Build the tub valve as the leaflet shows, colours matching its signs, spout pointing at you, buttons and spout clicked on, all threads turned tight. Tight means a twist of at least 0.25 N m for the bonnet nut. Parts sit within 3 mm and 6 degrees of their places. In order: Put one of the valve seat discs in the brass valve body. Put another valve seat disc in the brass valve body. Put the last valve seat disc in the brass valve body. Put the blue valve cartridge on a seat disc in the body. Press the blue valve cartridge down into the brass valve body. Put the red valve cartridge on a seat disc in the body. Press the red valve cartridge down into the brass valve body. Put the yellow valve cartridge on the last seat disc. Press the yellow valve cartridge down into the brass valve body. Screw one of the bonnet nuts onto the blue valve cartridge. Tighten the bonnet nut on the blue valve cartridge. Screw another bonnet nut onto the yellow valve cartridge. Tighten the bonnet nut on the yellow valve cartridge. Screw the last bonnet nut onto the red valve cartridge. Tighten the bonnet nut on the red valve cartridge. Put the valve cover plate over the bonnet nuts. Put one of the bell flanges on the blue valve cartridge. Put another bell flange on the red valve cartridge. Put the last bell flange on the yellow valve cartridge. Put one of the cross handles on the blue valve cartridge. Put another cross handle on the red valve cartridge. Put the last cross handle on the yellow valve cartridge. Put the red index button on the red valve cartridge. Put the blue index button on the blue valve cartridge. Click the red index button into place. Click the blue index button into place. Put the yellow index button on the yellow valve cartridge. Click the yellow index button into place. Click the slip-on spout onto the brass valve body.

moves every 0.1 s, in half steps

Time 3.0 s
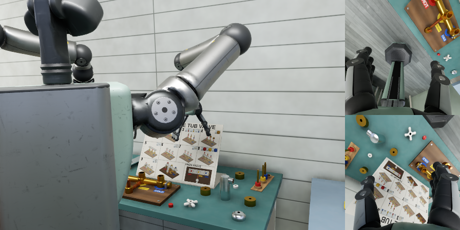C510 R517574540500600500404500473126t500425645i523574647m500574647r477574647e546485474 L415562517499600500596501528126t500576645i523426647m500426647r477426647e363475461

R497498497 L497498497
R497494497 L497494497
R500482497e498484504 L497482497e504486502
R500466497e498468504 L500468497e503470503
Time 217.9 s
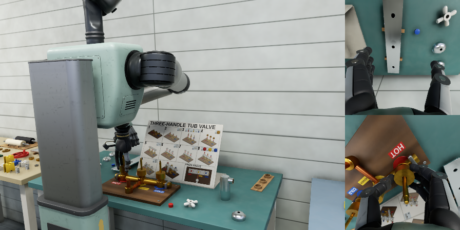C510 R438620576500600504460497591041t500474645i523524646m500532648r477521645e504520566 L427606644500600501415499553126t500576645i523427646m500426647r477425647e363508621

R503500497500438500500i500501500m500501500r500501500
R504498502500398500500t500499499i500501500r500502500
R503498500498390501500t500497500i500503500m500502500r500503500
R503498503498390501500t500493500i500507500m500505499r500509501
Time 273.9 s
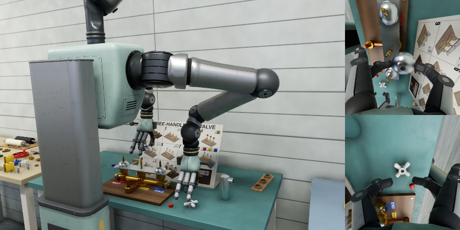C510 R513624513499600495462495408039t500471629i523602630m500527630r477603629e572519486 L464598576492600497548507588044t500533634i523414642m500472636r477421645e416493615

L504520489e515510495
L497506497
hold
hold
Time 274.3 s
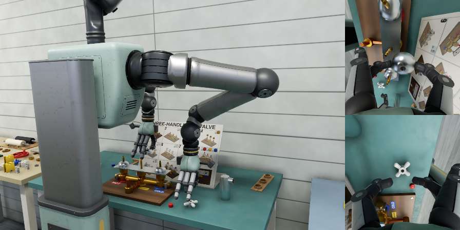C510 R513624513499600495462495408039t500471629i523602630m500527630r477603629e572519486 L465601575492600496546507589044t500533634i523414642m500472636r477421645e418494615

hold
hold
hold
hold
L496498501
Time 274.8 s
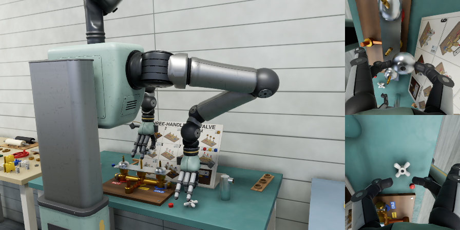C510 R513624513499600495462495408039t500471629i523602630m500527630r477603629e572519486 L465601575493600496546507589044t500533634i523414642m500472636r477421645e418494615

hold
hold
hold
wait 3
R495520497 L486500483
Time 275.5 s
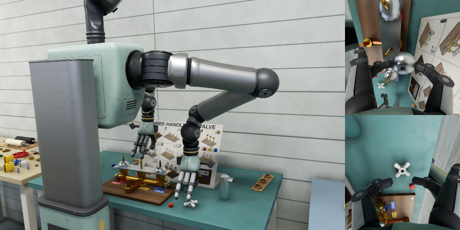C510 R513624513499600495462495408039t500471629i523602630m500527630r477603629e572519486 L465601575493600496546507589044t500533634i523414642m500472636r477421645e417494615

R490542495 L475502468
R492552497 L470504462500500497500
R495550497t500502500m500498500 L471504464
R496540498t500505500m500495500 L476506473
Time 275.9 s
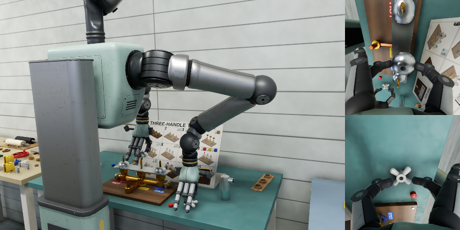C510 R512635512499600495462495408037t500472629i523602630m500526630r477603629e571525488 L460602567494600496546506589044t500533634i523414642m500472636r477421645e417496615

R497528500t500508500m500492500 L484508482
R498514501t500511500m500490500 L492506491
Rt500500499m500498499 L497504497
Rt500503497i500499501m500492496r500496503 L497508500
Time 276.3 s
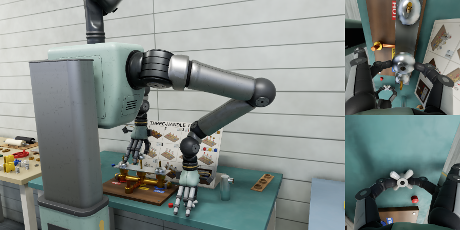C510 R512638512499600495462495408023t500478629i523602630m500519630r477602629e571527488 L459604565494600496546506589044t500533634i523414642m500472636r477421645e418498615

Rt500509495i500496503m500484491r500494505 L497512500
Rt500514493i500493506m500479488r500494505 L497514500
Ri500493505m500483491r500494505 L497516500
Rt500514493i500494505m500480489r500494505 L496518498
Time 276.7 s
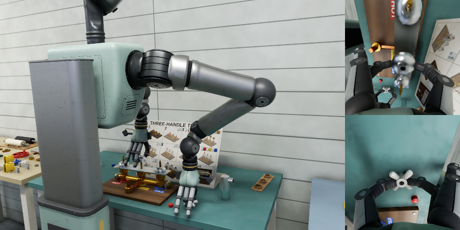C510 R512638512499600495462495408017t500481628i523594636m500515628r477595635e571527488 L458608565494600496546506589044t500533634i523414642m500472636r477421645e419500615

Ri500493505r500493505 L499518498
Rt500514493i500493504m500479488r500493504 L497518500
Ri500496503r500493504 L497518500
Rt500512493i500496503m500480488r500493504 L497518500
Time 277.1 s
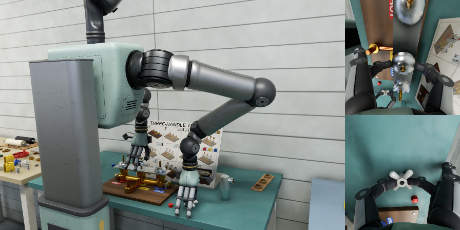C510 R512638512499600495462495408016t500481628i523589640m500515630r477587640e571527488 L458612565494600496546506588044t500533634i523414642m500472636r477421645e419504615

Rt500511494i500495503m500481489r500493504 L497518500e506508495
R499492498t500511495i500499500m500482490r500493504 L497516500
R499484498t500510495i500502499m500483491r500494503e503488503 L499514498
R497474500i500499500m500484491 L497510497
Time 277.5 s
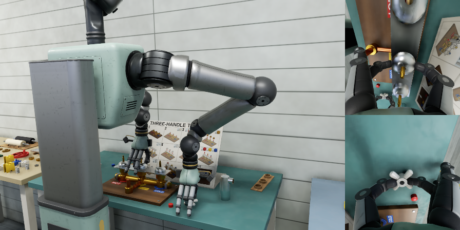C510 R512636512499600495462495408016t500481628i523587641m500515630r477580645e571526488 L459616566494600496546506588044t500533634i523414642m500472636r477421645e420506614

R497468500t500509495 L496506498
R496466498t500509496i500498501m500485492
R496468498i500497501r500499500
R497480500i500497502
